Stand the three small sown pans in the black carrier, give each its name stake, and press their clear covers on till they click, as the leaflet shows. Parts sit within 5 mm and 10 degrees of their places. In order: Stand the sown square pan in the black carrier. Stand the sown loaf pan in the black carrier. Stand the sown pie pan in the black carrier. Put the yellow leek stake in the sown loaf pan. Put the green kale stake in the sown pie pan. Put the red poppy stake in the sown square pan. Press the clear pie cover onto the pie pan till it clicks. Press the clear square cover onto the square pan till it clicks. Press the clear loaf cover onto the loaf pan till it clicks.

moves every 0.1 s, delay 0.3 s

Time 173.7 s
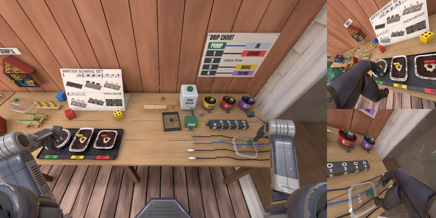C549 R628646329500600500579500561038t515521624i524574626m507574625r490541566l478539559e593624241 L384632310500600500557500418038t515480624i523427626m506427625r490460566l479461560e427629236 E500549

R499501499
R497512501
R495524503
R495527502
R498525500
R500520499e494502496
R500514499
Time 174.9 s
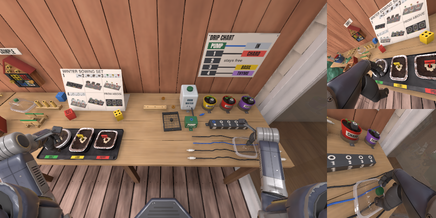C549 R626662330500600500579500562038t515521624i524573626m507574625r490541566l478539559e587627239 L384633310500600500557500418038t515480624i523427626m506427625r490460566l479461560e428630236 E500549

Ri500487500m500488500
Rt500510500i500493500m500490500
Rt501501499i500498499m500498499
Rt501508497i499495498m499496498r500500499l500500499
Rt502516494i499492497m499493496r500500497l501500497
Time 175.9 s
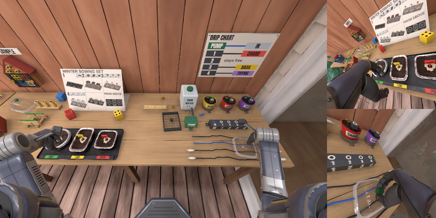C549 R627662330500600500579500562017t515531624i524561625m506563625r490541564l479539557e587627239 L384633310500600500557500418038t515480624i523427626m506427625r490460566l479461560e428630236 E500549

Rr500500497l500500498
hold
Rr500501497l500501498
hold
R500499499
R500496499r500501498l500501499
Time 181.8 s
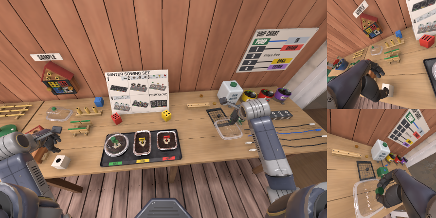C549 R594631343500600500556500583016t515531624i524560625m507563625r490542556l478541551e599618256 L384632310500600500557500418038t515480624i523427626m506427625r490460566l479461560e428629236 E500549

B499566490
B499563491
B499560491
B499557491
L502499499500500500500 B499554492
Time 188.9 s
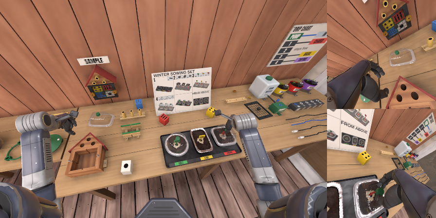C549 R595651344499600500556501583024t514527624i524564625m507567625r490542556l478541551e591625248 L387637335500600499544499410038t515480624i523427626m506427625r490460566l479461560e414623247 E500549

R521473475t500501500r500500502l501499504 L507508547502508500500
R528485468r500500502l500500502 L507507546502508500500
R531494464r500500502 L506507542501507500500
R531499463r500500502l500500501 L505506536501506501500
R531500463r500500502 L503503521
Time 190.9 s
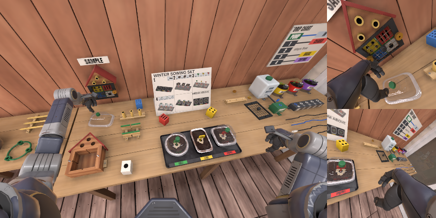C549 R624632310500600500556500583038t515520624i524573625m507573625r490540566l479539560e583628233 L393646380500600500520500402038t515480624i523427626m506427625r490460566l479461560e407606277 E500549

L501520499
L501514499
L501507499
hold
hold
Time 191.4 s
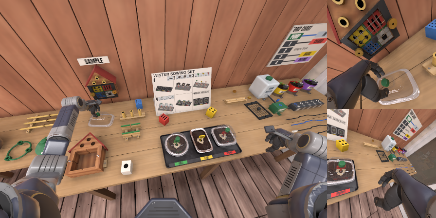C549 R624632310500600500556500583038t515520624i524573625m507573625r490540566l479539560e583628233 L394659380500600500520500402038t515480624i523427626m506427625r490460566l479461560e410609277 E500549

hold
Lt500496500i500505500m500504500
Lt500489500i500513500m500512500
Lt500489500m500512500
Lt500489500i500512499m500512499
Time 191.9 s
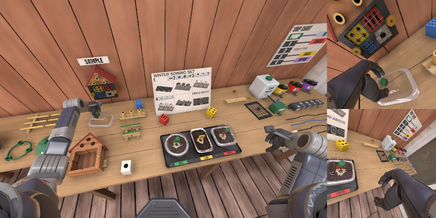C549 R624632310500600500556500583038t515520624i524573625m507573625r490540566l479539560e583628233 L394662380500600500520500402038t515480624i523427626m506427625r490460566l479461560e411609277 E500549

Lt500501500m500505499
L500501499500500499500t500496499i500504499m500502499
Lt501488496i499506498m500505497r500500498l500500498
L501501498t502479493i498508497m500507496r500500497l501500497
Lt502479493i498509496m500508496
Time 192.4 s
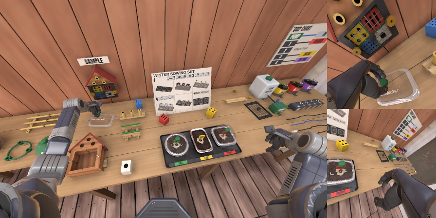C549 R624632310500600500556500583038t515520624i524573625m507573625r490540566l479539560e583628233 L394661380500600500520500402018t515472625i524439626m506439626r490460566l479461560e411609277 E500549

Lt502479493i498511496m500509496r500500497l501499497
L500501499r500500497
Lt502480494l500500498
Lr500500497l500500498
hold
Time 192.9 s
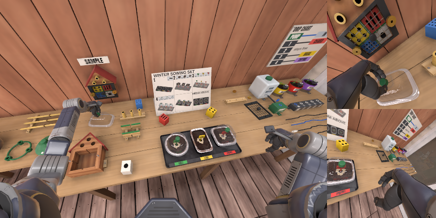C549 R624632311500600500556500583038t515520624i524573625m507573625r490540566l479539560e583628234 L394661380501600501520501402016t515470624i524439625m506439625r490460563l479461557e411609277 E500549

Lr500499497l500499498
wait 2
L500497499r499499499l500499498e496497500
L500491499
L500477499
L502464498500501500500t503480494r500499499
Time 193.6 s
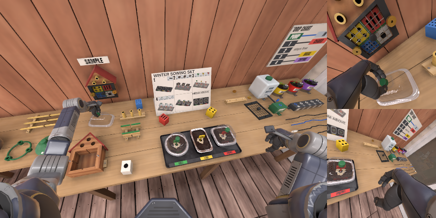C549 R624632311500600500556500583038t515520624i524573625m507573625r490540566l479539560e583628234 L394661380501600501520500402016t515470624i524439625m506439625r490459558l479459553e411609277 E500549

L506454498500502500500
L512450497500503500500
L522453496500505500500
L531460495500507500500e495492504
L540470493499509500500
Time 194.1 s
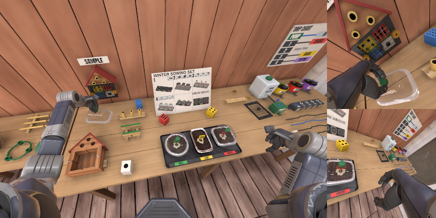C549 R624632310500600500556500583038t515520624i524573625m507573625r490540566l479539560e583628233 L395650379500600500519500402016t515470624i524439625m506439625r490458556l478458551e407606277 E500549

L546478492499511500500
L551487491500512500500
L552494491500511499500
L552498491500511499500e508504504
L551499491500512500500
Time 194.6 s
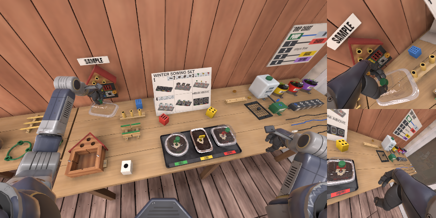C549 R624632310500600500556500583038t515520624i524573625m507573625r490540566l479539560e583628233 L413628377500600500504500400016t515470624i524439625m506439625r490458556l478458551e406604278 E500549

L551499491500512500500
L552499491500512499500
L552499491500512499500
L551499490500512500500e511498511
L551499490500512500500
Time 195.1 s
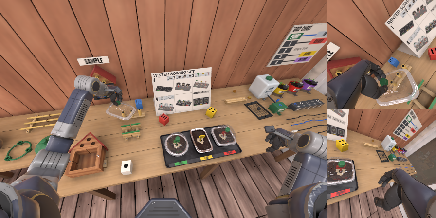C549 R624632310500600500556500583038t515520624i524573625m507573625r490540566l479539560e583628233 L442626372500600501482500402016t515470624i524439625m506439625r490458556l478458551e411607280 E500549

L551499491500511500500
L551500491500511500500
L551499491500512499500
L551499491500512499500e517493516
L551499491500512500500e518492517
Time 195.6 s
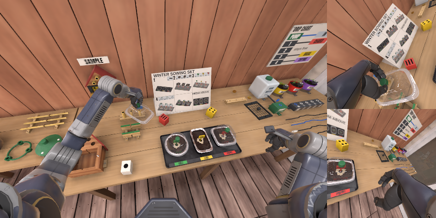C549 R624633310500600500556500583038t515520624i524573625m507573625r490540566l479539560e583628233 L471626368500600500460500408016t515470624i524439625m506439625r490458556l478458551e419607286 E500549

L551499491500512500500e521492517
L551499491500511499500e524492516
L551498491500511499500e526491515
L550499490500512499500e527491514
L550499490501512499500e529490513
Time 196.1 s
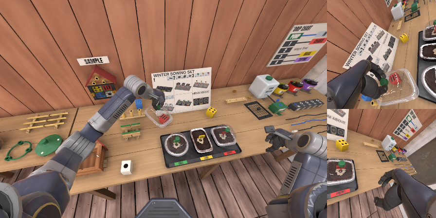C549 R624632310500600500557500582038t515520624i524573625m507573625r490540566l479539560e583628233 L500626363500600500440500420016t515470624i524439625m506439625r490458556l478458551e429604295 E500549

L550499489501512500500e531489512
L549498484500512500500e530490509
L546499478500512499500e528493506
L542498472501512499500
L539499467501512499500
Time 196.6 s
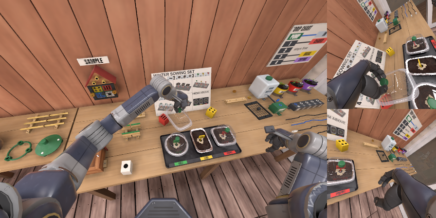C549 R624633310500600500557500583038t515520624i524573625m507573625r490540566l479539560e582628233 L525626359500600500425500434016t515470624i524439625m506439625r490458556l478458551e445598303 E500549

L536502464500511499500
L532508464500511500500
L522520473500508500500
L511529485500504500500
L503520494
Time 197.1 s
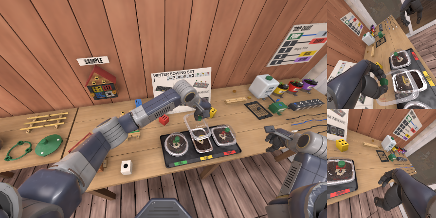C549 R624633310500600500557500583038t515520624i524573625m507573625r490540566l479539560e582628233 L550626345501600500412501453016t515470624i524439625m506439625r490458556l478458551e458596304 E500549

L500506497
L499499499500500499500
hold
hold
hold
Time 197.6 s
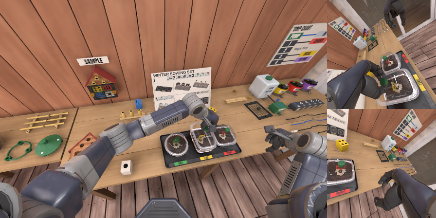C549 R623633310500600500556500583038t515520624i524573625m507573625r490540566l479539560e582628233 L559636335500600500408500462016t515470624i524439625m506439625r490458556l478458551e462600301 E500549

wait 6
L498499499
hold
hold
hold
L500514500e501501499
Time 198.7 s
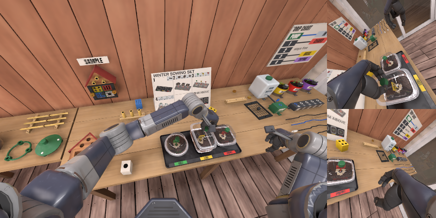C549 R623633310500600500556500583038t515520624i524573625m507573625r490540566l479539560e582628233 L559635335501600500408500462016t515470624i524439625m506439625r490458556l478458551e462600301 E500549

L500529502499500500500
L500531501
L500524500500500500500
L499517500
L498513499
